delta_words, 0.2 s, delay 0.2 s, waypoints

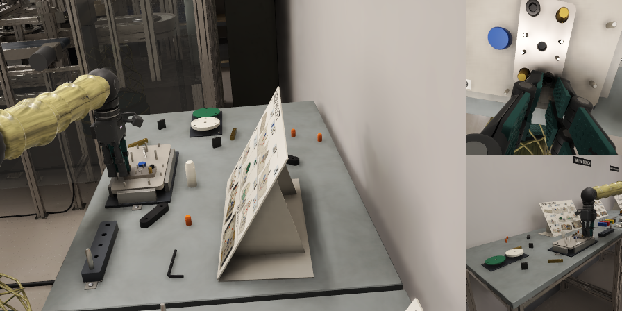R -357 600 1275, 1 100 1, -10 1 -100, 16. Base. Camera 672, -3 42 91, 100 8 0

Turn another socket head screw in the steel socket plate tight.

R right 4 near 12 ccw 37 B500500500
